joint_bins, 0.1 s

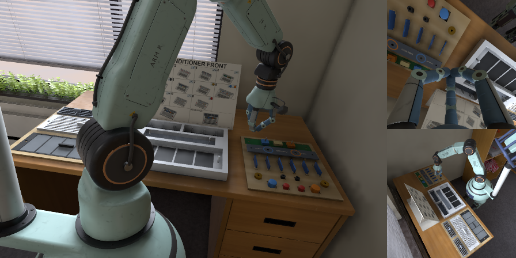R joints 47 16 106 10 51 -144, 304 -329 166, 0 0 -100, -3 100 0, 1, tips 0 -11 142, 7 2 141, -7 2 141. Torso joints 193. Base. Camera -364 -177 562, 84 7 -54, 13 -99 7

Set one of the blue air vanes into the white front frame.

129 133 126 129 125 126 39 128 128 128 128 128 128 128 128 128 128 128 128 128
